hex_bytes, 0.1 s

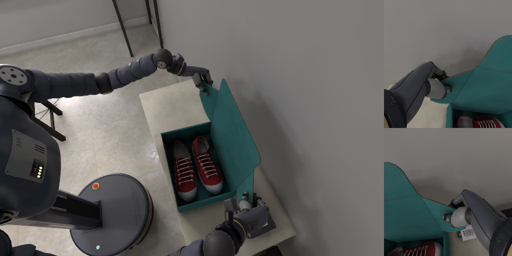R 181 656 121, 8 69 72, 100 -2 -9, 0, tips 15 39 124, 18 51 125, 3 51 125, -13 51 122, -28 50 110. L 67 654 531, 44 69 -58, -81 2 -59, 0, tips 16 -40 124, 21 -52 125, 4 -53 125, -13 -52 122, -27 -52 109. Base. Camera 950, 0 88 48, 100 0 0

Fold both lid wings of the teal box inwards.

7FC7CC7F975B80B897FFF8008008008008008008008008008008008008008008007FE82D7FE89F804762FF9800800800800800800800800800800800800800800800800800800
